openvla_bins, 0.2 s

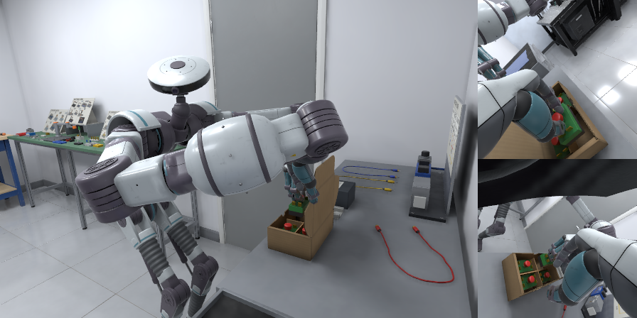R 177 80 751, 31 81 49, -21 -45 87, 43, tips 21 26 154, 30 89 154, 6 89 155. L 200 119 962, 12 98 17, 65 -21 73, 14, tips 21 -39 153, 30 -74 154, 6 -73 154. Base. Camera 1403, -5 -96 -26

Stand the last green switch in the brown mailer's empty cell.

128 128 128 128 128 128 92 128 128 128 128 128 128 128 128 128 128 145 133 128 128 128 1 128 128 128 128 128 128 128 128 128 128 128 128
